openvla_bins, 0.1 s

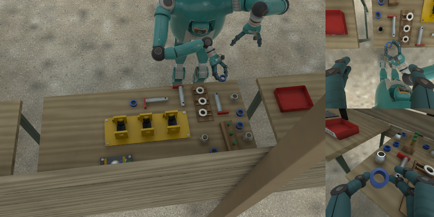R 376 -199 1795, 46 87 18, -72 49 -50, 45, tips 0 -29 145, 12 41 146, -12 26 148. L 450 -352 1557, -2 49 87, -100 3 -5, 126, tips 0 75 145, 12 -74 147, -12 -74 147. Base. Camera 1558, 2 -49 -87

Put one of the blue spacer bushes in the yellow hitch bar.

128 123 118 128 128 128 61 128 128 128 128 128 128 128 128 128 128 128 128 128 128 128 255 128 128 128 128 128 128 128 128 128 128 128 128
